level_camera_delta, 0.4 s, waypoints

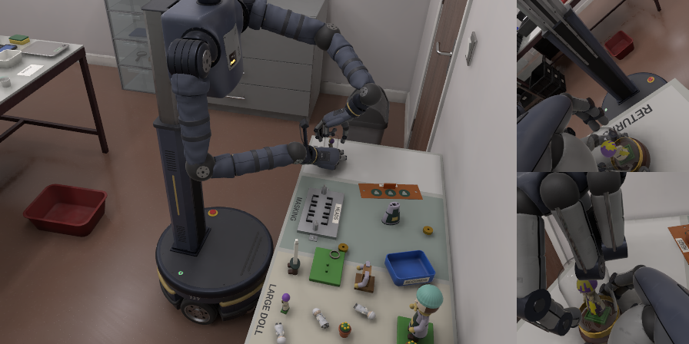R 262 969 1352, 19 64 75, 98 -6 -20, 50, tips 15 12 124, 24 75 125, 7 77 126, -10 43 56, -22 42 51. L 260 896 1352, -1 100 0, 97 0 -24, 61, tips 15 -9 124, 24 -85 125, 7 -85 125, -10 -40 66, -22 -39 59. Base. Camera 986, 0 61 79, 100 0 0

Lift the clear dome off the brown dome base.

R499503500500500501485t501519498i499493499m499490498r500500500l500500500 L501500500500500500488t500494500i500507500m500507500r500500500l500500499 B500500500
